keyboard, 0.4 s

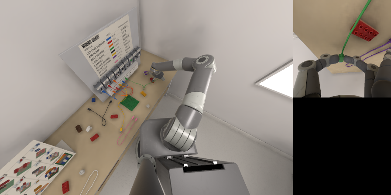R 148 873 727, 25 90 37, -75 -6 66, 11, tips 0 -20 158, 30 126 156, 0 14 160, -30 126 155. Base. Head -4 62. Camera 923, 0 88 47, 100 0 0

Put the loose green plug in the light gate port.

> a4 r31 s1 q3 x11
